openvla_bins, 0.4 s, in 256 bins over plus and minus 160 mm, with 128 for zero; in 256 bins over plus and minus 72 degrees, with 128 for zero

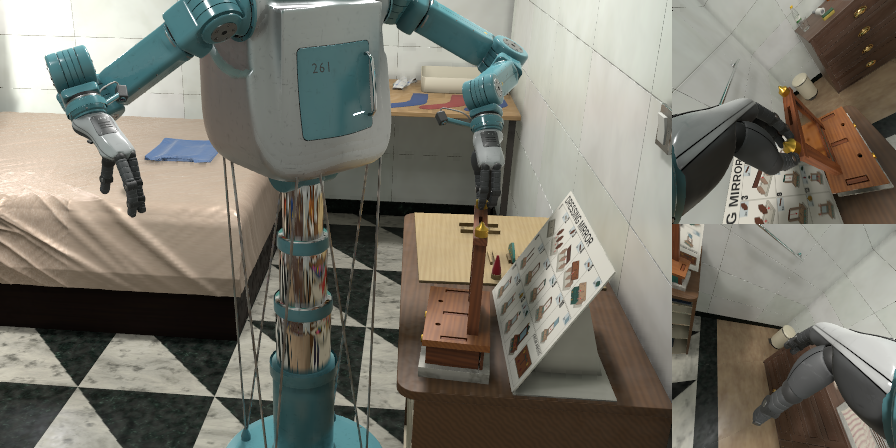R -355 -45 1263, -1 92 38, 65 30 -70, 96, tips 15 -12 123, 21 106 124, 4 106 125. L 296 -49 1538, -1 94 35, -11 -35 93, 19, tips 15 -30 124, 24 -64 126, 6 -62 124. Base. Camera 832, 1 -93 -38

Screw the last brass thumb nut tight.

128 128 128 128 128 128 255 128 128 128 128 128 128 128 128 128 127 128 128 127 169 144 8 128 124 126 128 130 127 128 129 127 128 128 128
